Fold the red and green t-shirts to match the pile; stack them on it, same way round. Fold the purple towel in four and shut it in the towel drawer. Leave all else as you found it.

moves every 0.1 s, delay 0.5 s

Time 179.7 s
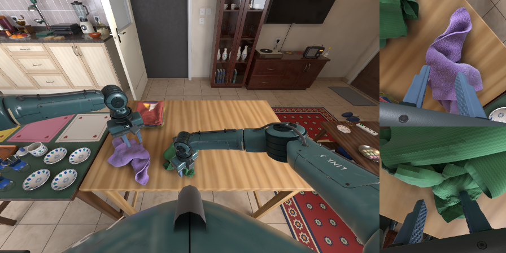C545 R497657328500600500575500566047e562572305 L445617338500600500413500450037e390544290 E500545

R500502500
R500502500
R500502500
R500502500
R500502500
R500502500
R500502500
R500503500
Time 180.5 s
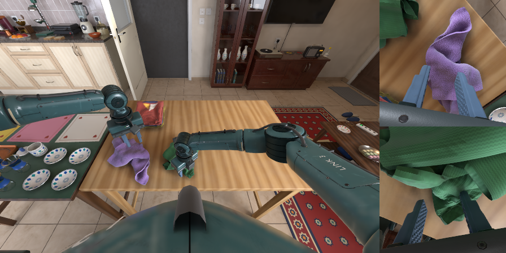C545 R497658328500600500575500566047e562573305 L445617338500600500413500450037e390544290 E500545

hold
hold
hold
hold
hold
R500502499500500501460
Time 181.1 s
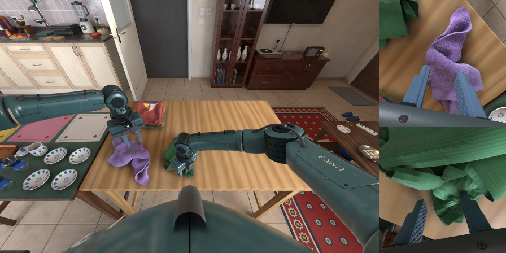C545 R496658328500600500575500567047e561573304 L445617338500600500413500450037e390544290 E500545

R500502499500500501460
R501502500499500500460
R500502499499500500462
hold
hold
R500503499
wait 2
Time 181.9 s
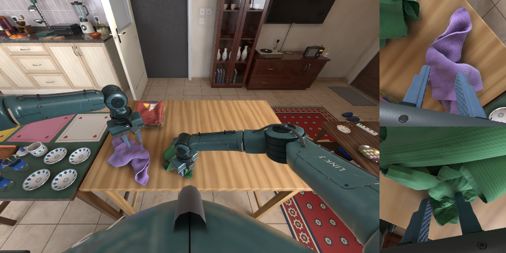C545 R497658328500600501575500566025e562573304 L445617338500600500413500450037e390544290 E500545

hold
hold
hold
hold
hold
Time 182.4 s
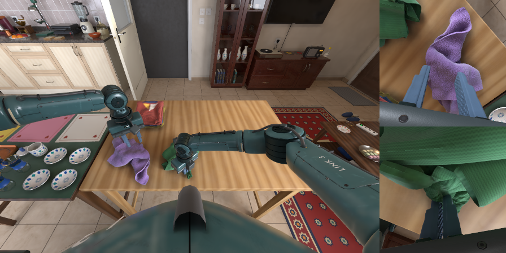C545 R496659328500600501575500566003e562573304 L445617338500600500413500450037e390544290 E500545

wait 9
R500504500
hold
hold
R504493499
R507485498499499500500
R509480498
R509480498499500500500 L500499500
R512483500500504499500
R515488501500508500500
R517490502500509500500
R518490502499509500500
R518490502499509500500
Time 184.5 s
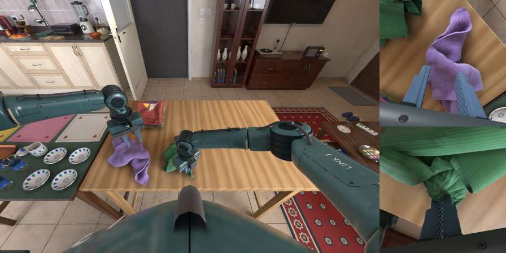C545 R499652327500600500574500567003e567570305 L445617338500600500413500450037e390544290 E500545

R518491503500510500500
R518494505500509500500e514492499
R519496508500508500500
R520498510500508500500
R520498510500508500500
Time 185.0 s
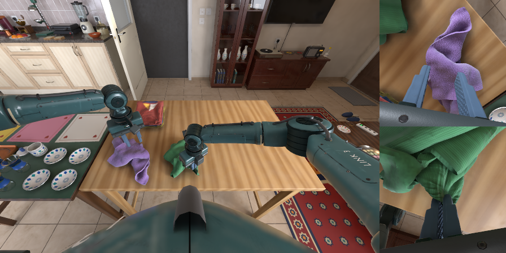C545 R507646328500600500582500558003e574567305 L445617338500600500413500450037e390544290 E500545

R520498510500508500500
R518498510500508500500
R511499506
R504500502
hold
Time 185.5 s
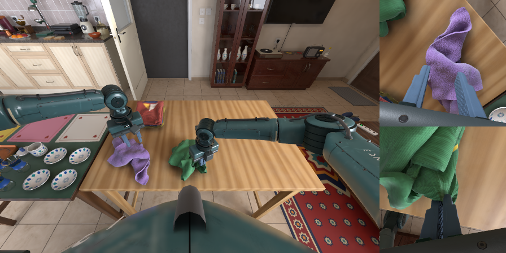C545 R517643331500600500590500544003e583564304 L445617338500600500413500450037e390544290 E500545

hold
hold
hold
hold
R500500500500501500500
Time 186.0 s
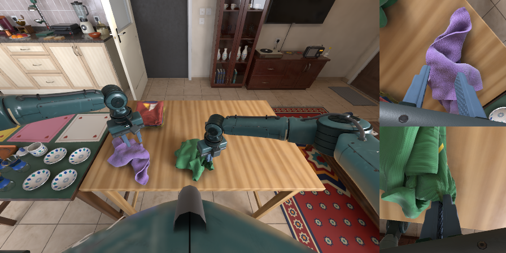C545 R524643334500600500594500535003e587563302 L445617338500600500413500450037e390544290 E500545

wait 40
R500500500500496502500 L507503497500494498510
R500500500501492504500 L513505494499489497500
R500500500501490504500 L517506493498486496500
R500500501501490504500 L517506493499486496500
R500500500501490505500 L517507493499486496500
R500500500501491505500 L517506493499487496500
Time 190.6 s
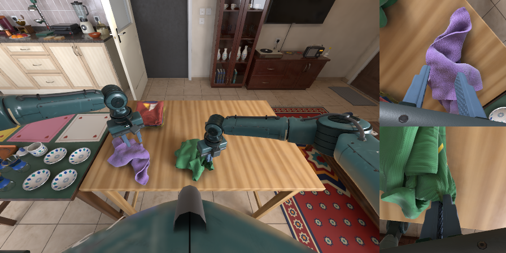C545 R524643334499600500594501535003e588564302 L445617338500600500414500449037e390544290 E500545

R500499500501491505500 L517506493499487496500
R500499500501490505500 L516505493499486496500
R500499500502490505500 L516505494499486496500
R500500500502490504500 L517506493499486496500
R500500500501490504500 L517506493498487496500
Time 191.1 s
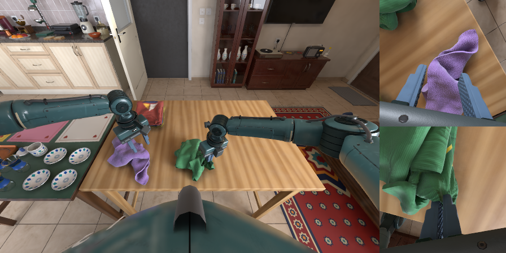C545 R524643334491600501586507551003e592564300 L454620334507600499429504429047e392548291 E500545

R500500500501490505500 L517506493498487496500e504503503
R500500501502490506500 L518506493498487497500
R500500500503489506500 L518505492498488497500
R500500500504489506500 L519505492498489497500
R500500500504489506500e508500495 L519504492498489497500
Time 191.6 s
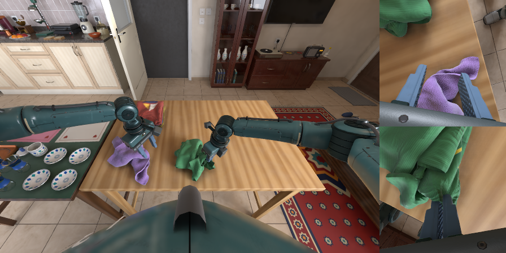C545 R524642335483599501576512564003e595564298 L462623331514599499448507415047e393550292 E500545

R500500500504489506500 L518504492497488498500
R500499500504489506500 L518505492497488498500
R500499500504489506500 L519505492498489497500
R500500500504489506500 L519505491498489497500
R500500500503489506500 L519505492497489498500
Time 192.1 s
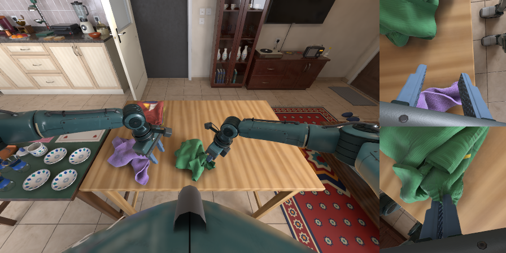C545 R524643335474596501560516578003e598565296 L471626327520598500469506405047e396553294 E500545

R500500500504489506500 L518504493497489498500
R500500500505489506500 L513503496
R500500500505489506500 L507502498500498499500
R500500500505489505500 L504502500
R500500500506489505500 L503502500e502498502
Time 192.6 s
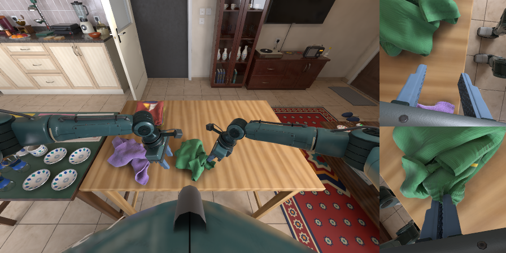C545 R524642335462592501540515591003e603567292 L482629322524597500492502400047e401557297 E500545

R500500500506490505500 L504502500
R500500500505491505500 L504502500
R500500500503494504500
hold
hold
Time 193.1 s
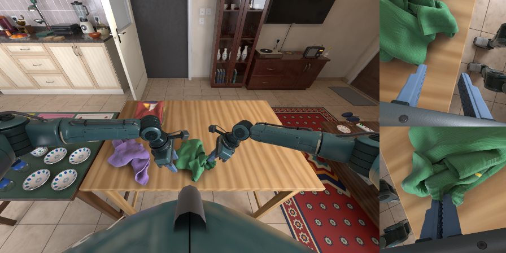C545 R524642335452588500519510598003e605569289 L487630321526597500500500400047e404559298 E500545

hold
hold
L510502499
L520504498
L525506497
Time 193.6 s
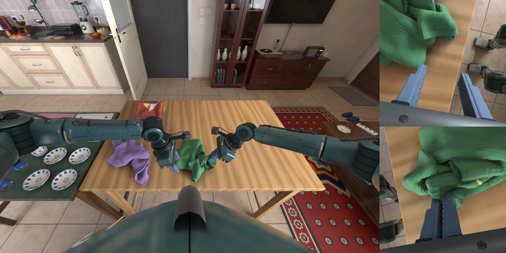C545 R524642335447585500508505600003e606570288 L488631321526597500500500400047e405559299 E500545

L524506497499499500500
L523506496
L523506497
L521509498
L517512499
L515515499
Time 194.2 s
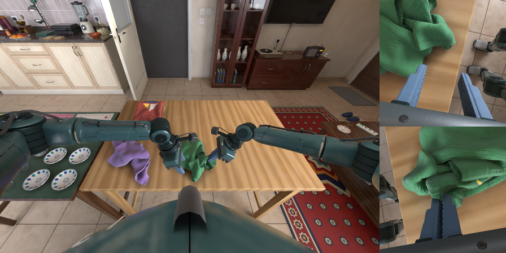C545 R524642335447585500508505600003e606570288 L496632320526597500500500400047e412561302 E500545

L514516499
L509519500e512507501
L503524500
L500526500
L500525500
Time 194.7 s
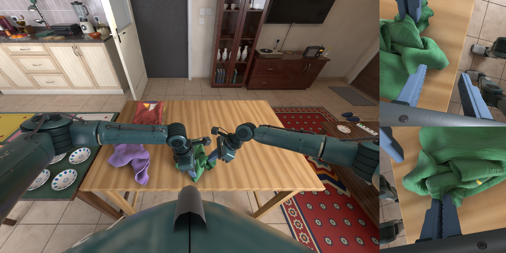C545 R524642335447585500508505600003e606570288 L507637318526597500501499400047e422566304 E500545

L500515500
L500505500
hold
hold
hold
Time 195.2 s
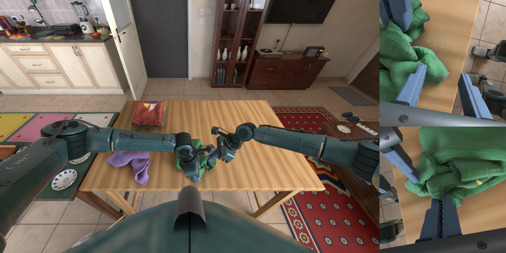C545 R524642335447585500508505600003e606570288 L510648318526597500500499400047e426570304 E500545

L500504500
L500508500
L500510500
L500510500
L500510500
L500509500501501500500
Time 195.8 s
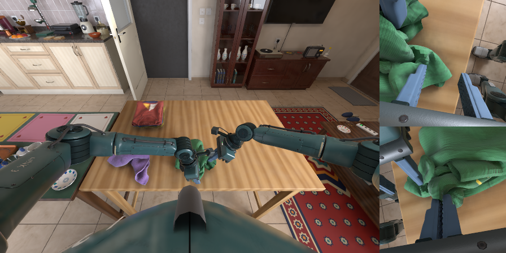C545 R524642335447585500508505600003e606570288 L510652318526597500501500400047e427572303 E500545

L500505501
L500502500
hold
hold
hold
